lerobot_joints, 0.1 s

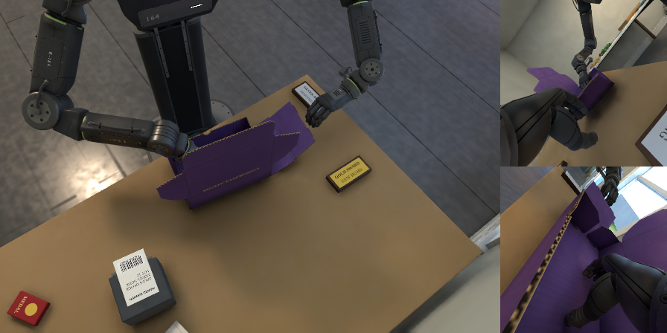R joints 37 38 -67 106 48 -48 -19, 449 -49 14, 21 -4 -98, 26 96 2, 69, tips 11 -2 104, 15 78 106, 3 80 105, -11 81 102, -23 81 90. L joints 21 69 -48 85 147 -60 -116, 421 292 61, 19 -47 -86, -4 87 -49, 33, tips 13 -17 104, 17 -62 105, 4 -62 105, -11 -63 103, -23 -65 91. Torso joints 736. Base. Camera 970 -151 1038, -43 19 -88, 38 92 1
{"right_j1.pos": 36.8, "right_j2.pos": 38.5, "right_j3.pos": -66.7, "right_j4.pos": 106.2, "right_j5.pos": 47.9, "right_j6.pos": -47.9, "right_j7.pos": -18.7, "right_grip.pos": 85, "right_thumb_x.pos": 10.5, "right_thumb_y.pos": -2.1, "right_thumb_z.pos": 104.1, "right_index_x.pos": 15.4, "right_index_y.pos": 77.8, "right_index_z.pos": 105.6, "right_middle_x.pos": 3.3, "right_middle_y.pos": 80.5, "right_middle_z.pos": 105.5, "right_ring_x.pos": -10.7, "right_ring_y.pos": 81.3, "right_ring_z.pos": 102.1, "right_little_x.pos": -23.2, "right_little_y.pos": 80.6, "right_little_z.pos": 89.5, "left_j1.pos": 21.3, "left_j2.pos": 68.6, "left_j3.pos": -47.7, "left_j4.pos": 85.2, "left_j5.pos": 146.9, "left_j6.pos": -60.1, "left_j7.pos": -116.0, "left_grip.pos": 41, "left_thumb_x.pos": 12.8, "left_thumb_y.pos": -16.6, "left_thumb_z.pos": 104.1, "left_index_x.pos": 17.4, "left_index_y.pos": -62.0, "left_index_z.pos": 105.1, "left_middle_x.pos": 3.6, "left_middle_y.pos": -62.2, "left_middle_z.pos": 105.2, "left_ring_x.pos": -10.8, "left_ring_y.pos": -62.6, "left_ring_z.pos": 102.5, "left_little_x.pos": -22.9, "left_little_y.pos": -64.6, "left_little_z.pos": 91.5, "t1.pos": 735.6, "forward.pos": 0.0, "left.pos": 0.0, "turn_left.pos": 0.0}

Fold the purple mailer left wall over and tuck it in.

{"right_j1.pos": 36.8, "right_j2.pos": 37.7, "right_j3.pos": -67.3, "right_j4.pos": 104.7, "right_j5.pos": 47.5, "right_j6.pos": -48.3, "right_j7.pos": -18.9, "right_grip.pos": 85, "right_thumb_x.pos": 12.6, "right_thumb_y.pos": -1.0, "right_thumb_z.pos": 104.4, "right_index_x.pos": 17.9, "right_index_y.pos": 80.3, "right_index_z.pos": 105.6, "right_middle_x.pos": 3.3, "right_middle_y.pos": 79.9, "right_middle_z.pos": 105.5, "right_ring_x.pos": -10.7, "right_ring_y.pos": 80.7, "right_ring_z.pos": 102.0, "right_little_x.pos": -23.1, "right_little_y.pos": 81.5, "right_little_z.pos": 88.8, "left_j1.pos": 21.0, "left_j2.pos": 66.8, "left_j3.pos": -47.5, "left_j4.pos": 87.2, "left_j5.pos": 146.8, "left_j6.pos": -58.1, "left_j7.pos": -114.6, "left_grip.pos": 42, "left_thumb_x.pos": 12.9, "left_thumb_y.pos": -15.8, "left_thumb_z.pos": 104.2, "left_index_x.pos": 17.3, "left_index_y.pos": -62.3, "left_index_z.pos": 105.1, "left_middle_x.pos": 3.6, "left_middle_y.pos": -62.8, "left_middle_z.pos": 105.6, "left_ring_x.pos": -10.9, "left_ring_y.pos": -62.5, "left_ring_z.pos": 102.5, "left_little_x.pos": -22.8, "left_little_y.pos": -64.9, "left_little_z.pos": 91.6, "t1.pos": 734.8, "forward.pos": 0.0, "left.pos": 0.0, "turn_left.pos": 0.0}
